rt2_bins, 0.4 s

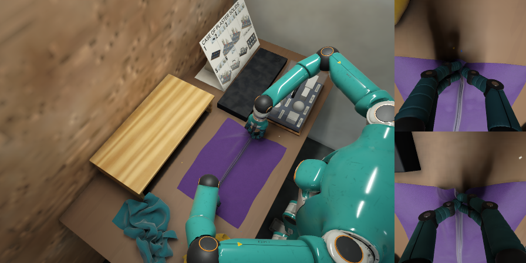R 416 -183 27, 1 2 -100, -100 -2 -1, 0, tips 0 -7 144, 12 2 146, -12 3 144. L 424 208 25, 1 0 -100, 100 1 1, 0, tips 0 10 145, 12 -5 146, -12 -6 145. Base. Camera 264 468 1121, 30 -41 -86, -84 -55 -4

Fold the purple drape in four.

0 128 128 150 128 128 128 255 128 128 128 128 128 128 128 128 128 128 128 150 128 128 128 255 128 128 128 128 128 128 128 128 128 128 128 128
